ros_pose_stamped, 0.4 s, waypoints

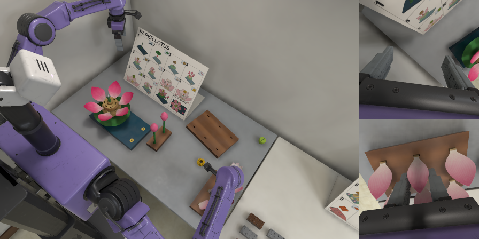R 354 -471 64, 0 3 -100, 100 -1 0, 37. L 620 276 258, 0 0 -100, -80 -59 0, 94. Base. Camera -4 -458 1085, 46 26 -85, 59 -80 7
right_pose: {position: {x: 0.3536, y: -0.4709, z: 0.0644}, orientation: {x: -0.710, y: -0.704, z: -0.013, w: 0.010}}
right_gripper: {position: 0.0375}
left_pose: {position: {x: 0.6195, y: 0.2759, z: 0.2582}, orientation: {x: 0.893, y: -0.451, z: -0.002, w: 0.001}}
left_gripper: {position: 0.0940}
base: {forward: 0.0000, left: 0.0000, turn_left: 0.000}

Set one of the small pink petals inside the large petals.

right_pose: {position: {x: 0.3620, y: -0.4639, z: 0.1059}, orientation: {x: -0.707, y: -0.707, z: -0.013, w: 0.011}}
right_gripper: {position: 0.0368}
left_pose: {position: {x: 0.6196, y: 0.2761, z: 0.2581}, orientation: {x: 0.893, y: -0.451, z: -0.002, w: 0.001}}
base: {forward: -0.0001, left: 0.0000, turn_left: 0.000}
